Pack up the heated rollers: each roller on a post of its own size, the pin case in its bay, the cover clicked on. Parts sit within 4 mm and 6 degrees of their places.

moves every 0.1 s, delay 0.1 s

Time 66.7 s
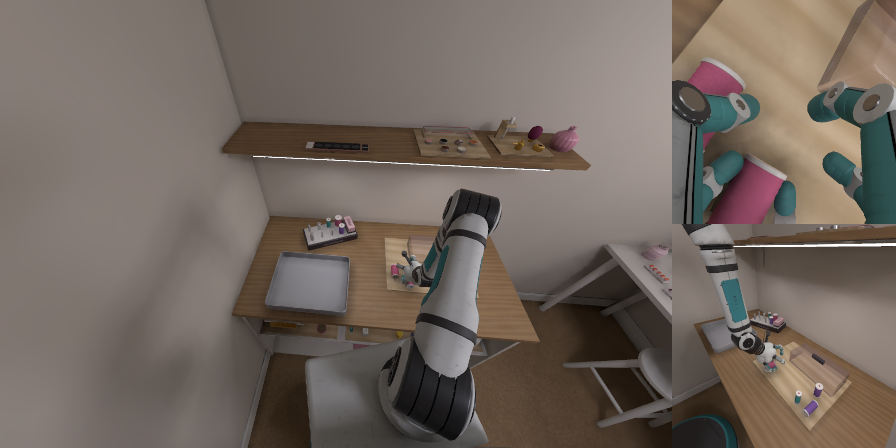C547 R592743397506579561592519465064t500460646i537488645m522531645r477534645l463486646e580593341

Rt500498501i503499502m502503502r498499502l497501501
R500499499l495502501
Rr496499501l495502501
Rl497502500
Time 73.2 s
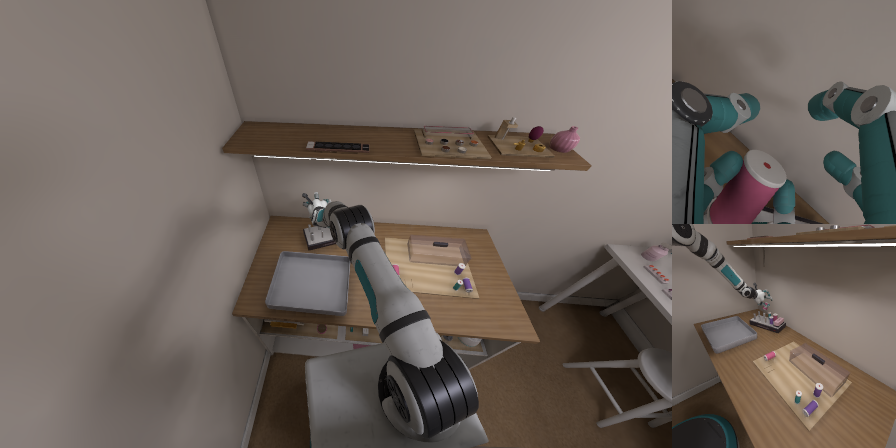C547 R479707476486547587596527501066t500459646i539487647m524533647r476533647l461487647e514611348

R502504501
R502505501r499493499l504506498
R503506500
R503508498
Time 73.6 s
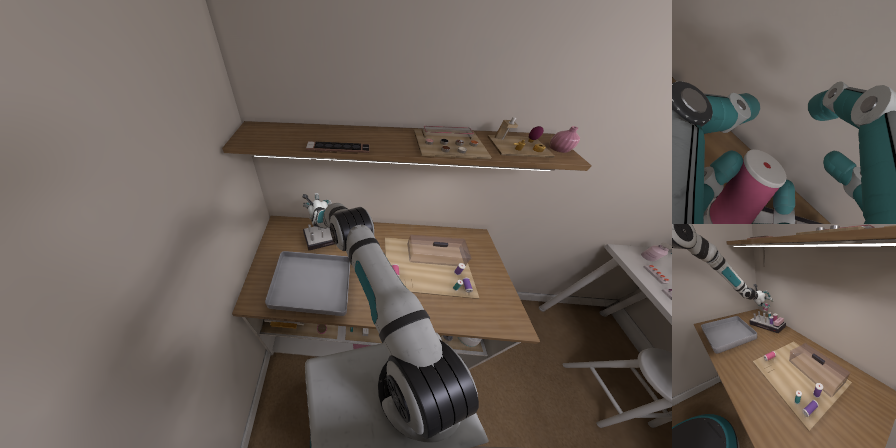C547 R479709476486547587596527501065t500459646i539487647m524533647r476533646l461487647e515614348

R502508497r499493499
R501506497
R501504497
R502503497
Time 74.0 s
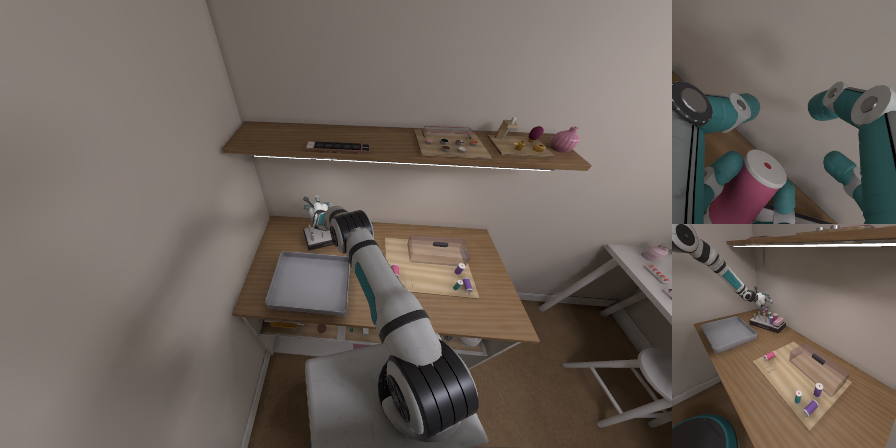C547 R480713476486547587596527501066t500459646i539487647m524533647r476533647l461487647e515616348

R502500495
R503497491
R503495489499500500500
R503496488
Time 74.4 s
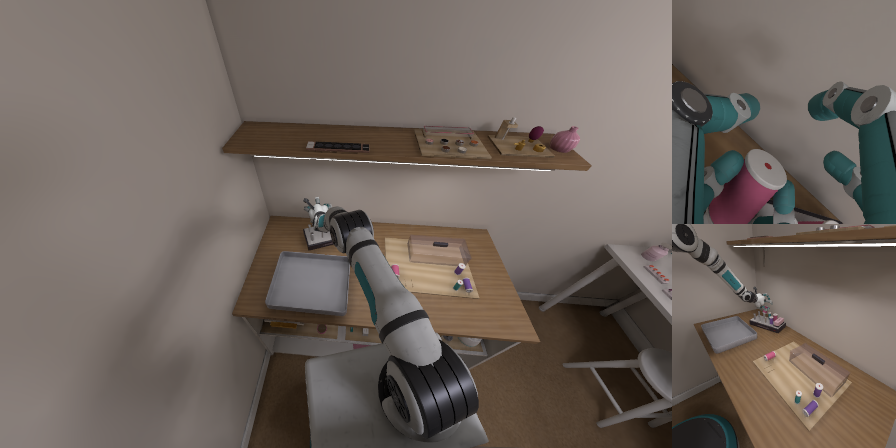C547 R480714474486547587596527501066t500459646i539487647m524533647r476533647l462487647e514615348

R503499488497501500500l503507499
R503502489494501499500l502507499
R502505493491500498500
R502508497490500498500l501507499
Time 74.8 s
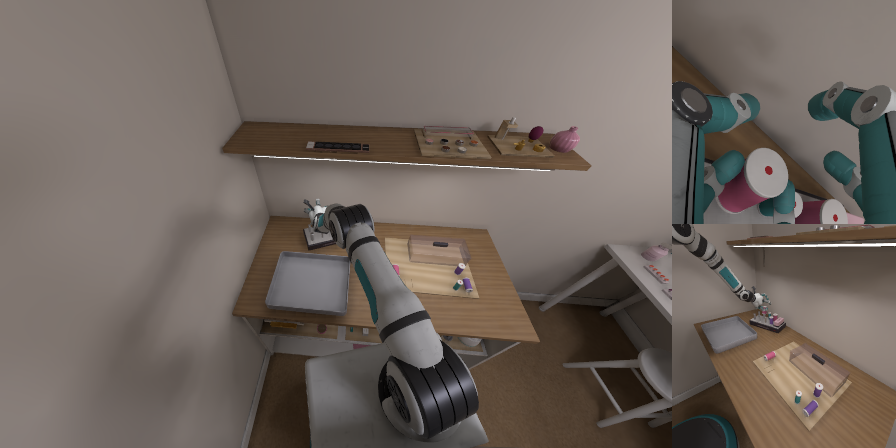C547 R481714469487551585596526499065t500459646i539487647m524533647r476533647l463487646e514610348

R502509500492500499500
R501511499
R501513499
R502514498
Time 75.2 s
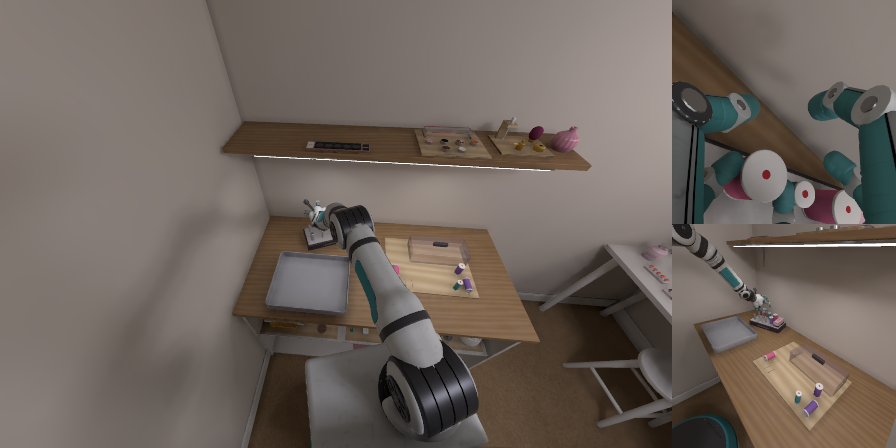C547 R481719469488560579597525497065t500459646i539487647m524533647r476533647l462488646e514612348

R502509499l502506499
R502504499
Rr499494499
Rl503507499
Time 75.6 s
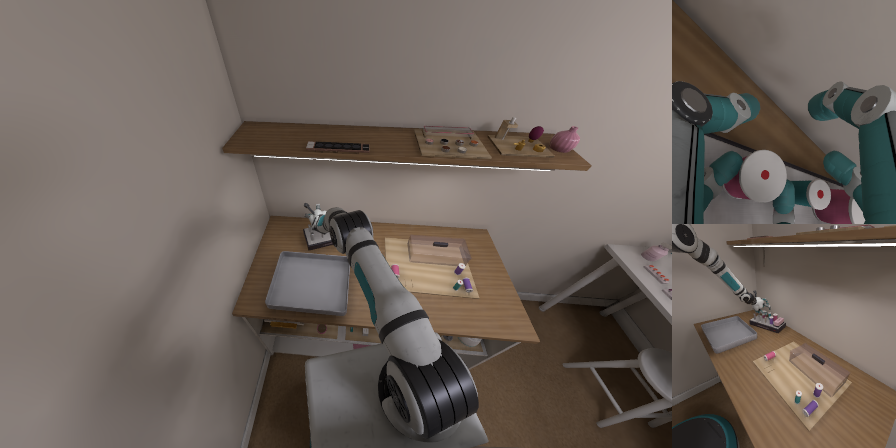C547 R481724469488560579597524497066t500459646i539487647m524533647r476533647l460487647e514616348

hold
Rt500497500i503499500m503503500r497497499l499506499
Rt500493500i507498500m505506500r494501499l495504499
R501497500t500490500i509497500m506509500r492505499l491503499
R501497500t500491500i509497500m505508500r491507499l489501499
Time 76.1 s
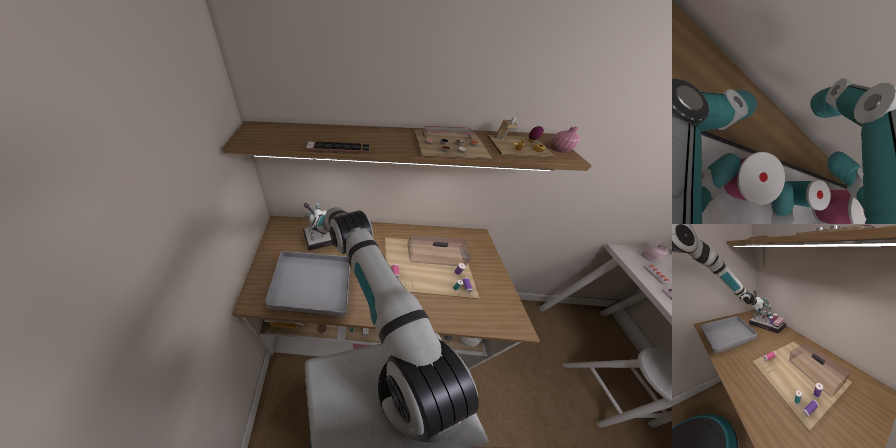C547 R481723469488560579597525497074t500454647i543486647m527536647r473535646l457487646e514616348

R501497500r493507500l490500500
R502497500r498506500l493499500
R502496500r502503501l499496501
R501497500l502496501
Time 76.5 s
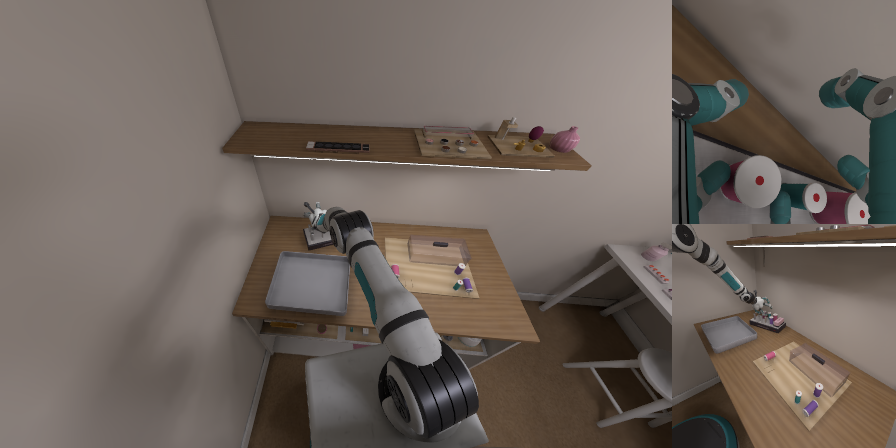C547 R481723469488560579597524497090t500447647i550484647m531543647r466542646l447488646e514616348

R501497500
R501496499r501500500l502499500
R501493499
R501491499
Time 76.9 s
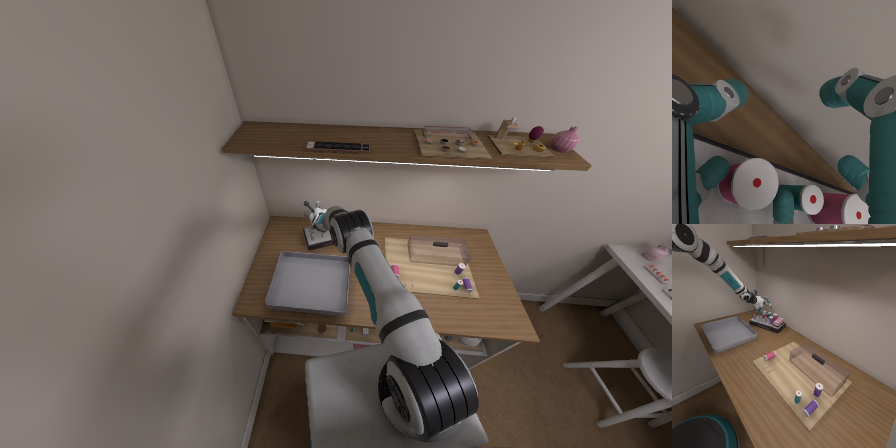C547 R481721470488560579597524497090t500447647i550484647m531543647r468543647l449484647e514616348

R501489499
R502486498
R505482498t500503500i496501500m498497500r502497500l503501500
R510477497t500505500i495502500m497496500r503496500l505501500
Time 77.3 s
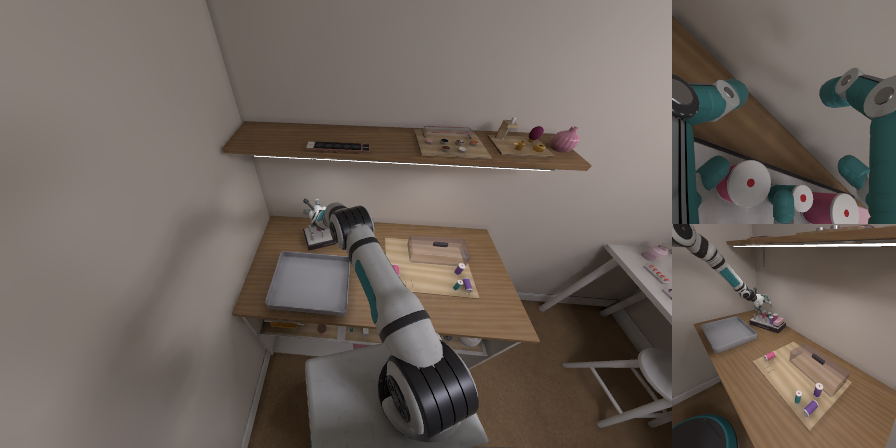C547 R481717470488560579597524497090t500447647i550484647m531543647r469543647l449484647e514612348

R521476494t500505500m497496500r503496500l505501500
R534477491500501500500t500505500i496501500m498496500r503496500l505501500
R544480490500502500500i495501499m498496499r503497499l504501499
R548483488499503500500t500506499i491503498m495492498r505493498l508503498
